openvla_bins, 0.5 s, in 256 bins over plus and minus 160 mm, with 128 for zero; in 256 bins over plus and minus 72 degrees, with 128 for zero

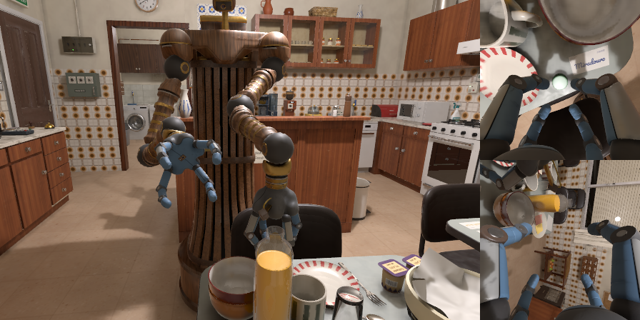R -123 52 685, 35 55 -76, -56 -53 -64, 148, tips 0 -84 179, 83 0 179, 0 83 179, -83 0 179. L 96 243 780, -1 97 25, -92 9 -37, 64, tips 0 42 179, 42 0 179, 0 -42 179, -42 0 178. Camera 1222, 1 -97 -25

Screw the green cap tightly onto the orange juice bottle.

128 128 128 128 128 128 193 128 128 128 128 128 128 128 128 128 128 128 128 128 162 135 128 127 127 85 128 128 128 128 128 128 128 128 128 128 128 128
